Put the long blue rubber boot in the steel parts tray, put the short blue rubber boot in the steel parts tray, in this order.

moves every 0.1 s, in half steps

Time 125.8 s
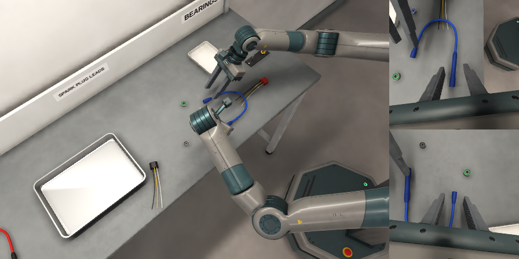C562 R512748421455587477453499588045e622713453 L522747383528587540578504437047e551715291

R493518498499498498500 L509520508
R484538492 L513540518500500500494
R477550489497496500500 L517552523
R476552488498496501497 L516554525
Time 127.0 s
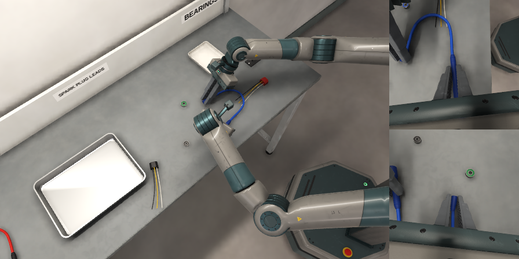C562 R506759419457587475451500587015e619714446 L525759388529587540578503437013e554721294

hold
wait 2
R503494500 L503496500
R504474499 L503478500
R504450499 L503454500e493486510
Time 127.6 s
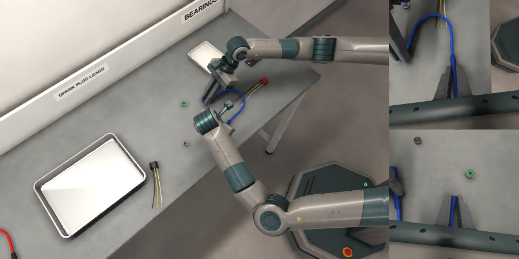C562 R506758419457586475451500587015e619714446 L525758388529587540578503437013e554721294

R503418498501498502500 L504424505501500502500e488474514
R504394495504494502500 L503402510501498502500
R502380489504488502500 L501390519502496503500
R502376486505484504500 L502388523504496505500
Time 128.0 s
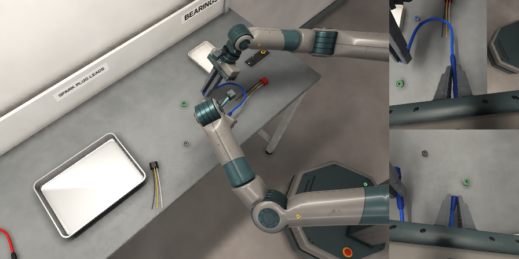C562 R506742418456586475447498585015e617707448 L525743390527587541578505438013e551716296

R501390484505482504500 L502400526505496506500
R501408484505482504500e477448489 L502418526504496505500
R502440489 L503446518502496503500
L503470510
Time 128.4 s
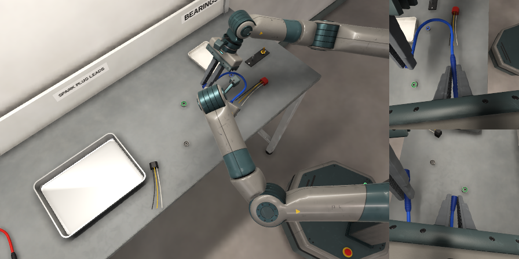C562 R505728416457586473440495580015e614698448 L525731393524587543580508440013e549709299

hold
hold
hold
hold
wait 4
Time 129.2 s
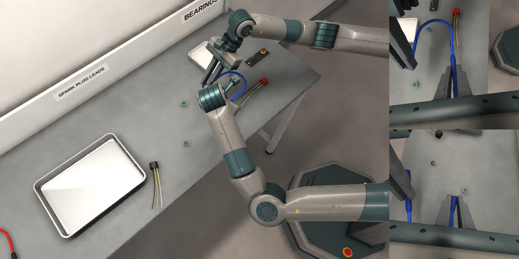C562 R505728415457586473440495580015e614697448 L524731394524587543580508440013e548709299

B502503500
B506508501
B510516501
B515523501
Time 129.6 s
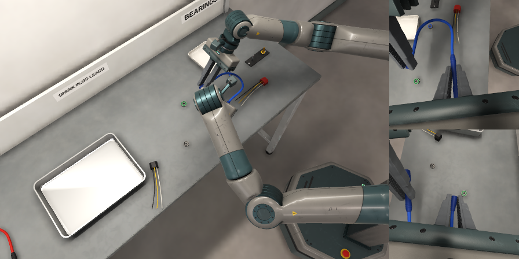C562 R501728413457586473440495580015e610697446 L520731391523587543580508440013e545709297

L498500497502500499500 B519529501
B523534502
B527540503
B530545503
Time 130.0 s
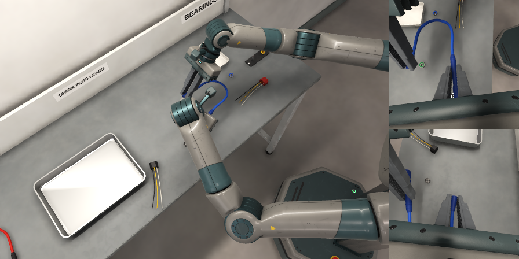C562 R484728403457586473439495579015e594697437 L503731381523587544580508441013e530709288

B533550503
B535554503
B537557504
B539559504
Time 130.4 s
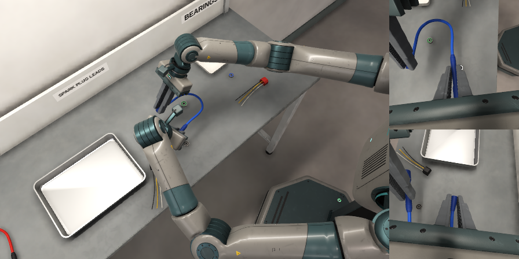C562 R459728387458586472438495579015e570697424 L479731366523587544581508442013e508709274

B540560504
B541561504
B541562504
B540561504
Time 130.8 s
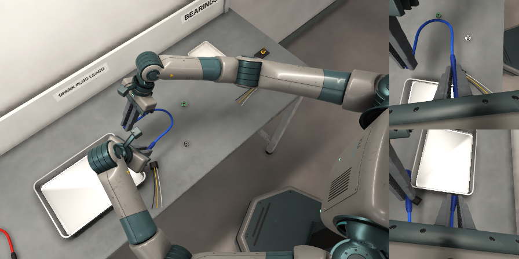C562 R431728370458586472438495578015e542697408 L451731349523587544582508443013e481709257

B539559504
B538557504
B536554503
B533550503
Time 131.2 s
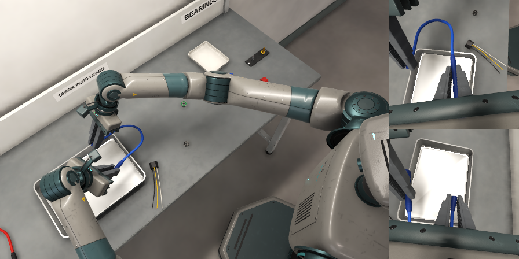C562 R409728355458586472437495577015e516697392 L429731334522587545582508443013e457709241

B530545503
B527540503
B523535502
B519530502
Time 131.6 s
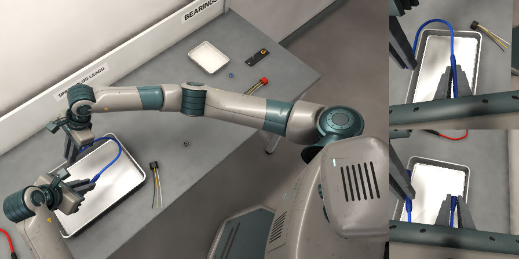C562 R389728342459586471436495577015e497697381 L409731322522587545583508444013e439709229

B515523501
B511516501
B506509500
hold
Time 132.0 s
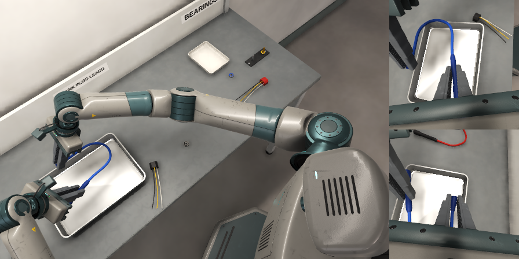C562 R382728338459586471436495577015e489697377 L402731317522587545583508444013e431709224

hold
hold
hold
hold
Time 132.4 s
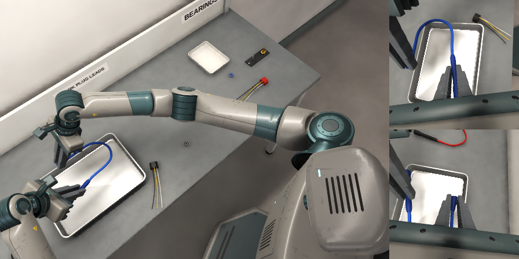C562 R383728338459586471436495577015e489697376 L403731318522587545583508444013e431709224

hold
hold
hold
hold
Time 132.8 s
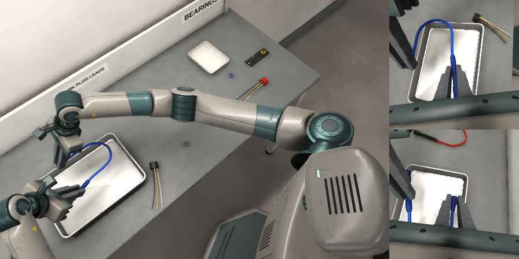C562 R383728338459586471436495577015e489697376 L403731318522587545583508444013e431709224

R504498502
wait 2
L504500502
R504504499 L504516499
R503512498 L503536498
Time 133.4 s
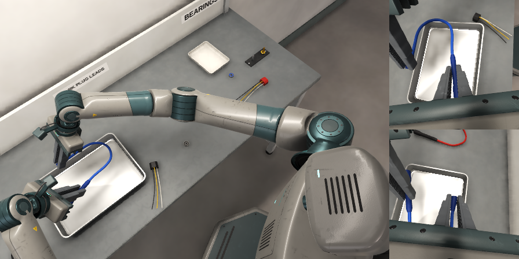C562 R383728338459586471436495577015e489698376 L403732318522587545583508444013e431709224

R502524496 L502564496
R501532494 L501584494
R502536496 L502594496
R502534496500498500500 L502594496
